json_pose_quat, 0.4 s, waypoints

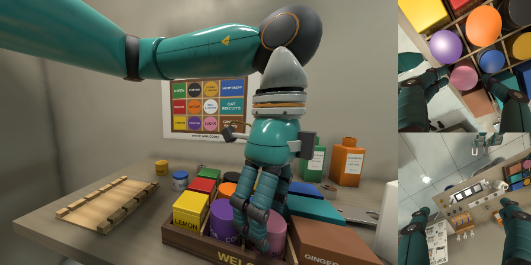R 476 -305 427, 0 1 -100, 0 100 1, 126, tips 0 -75 146, 12 74 147, -12 74 147. L 377 97 66, 0 1 -100, 98 -18 0, 60, tips 0 39 145, 12 -38 146, -12 -38 147. Base. Head 40 8. Camera 178 60 218, 76 64 -14, 64 -77 0
{"right": {"position": [0.476, -0.305, 0.427], "rotation": [0.002, 0.001, 1.000, 0.003], "gripper": 0.126, "thumb": [0.000, -0.075, 0.146], "index": [0.012, 0.074, 0.147], "middle": [-0.012, 0.074, 0.147]}, "left": {"position": [0.377, 0.097, 0.066], "rotation": [0.003, -0.767, -0.641, -0.003], "gripper": 0.060, "thumb": [0.000, 0.039, 0.145], "index": [0.012, -0.038, 0.146], "middle": [-0.012, -0.038, 0.147]}, "base": [0.000, 0.000, 0.000], "head": [0.700, 0.141]}

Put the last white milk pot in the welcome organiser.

{"right": {"position": [0.477, -0.305, 0.427]}, "left": {"position": [0.381, 0.100, 0.086], "rotation": [0.004, -0.767, -0.641, -0.003], "gripper": 0.061}}
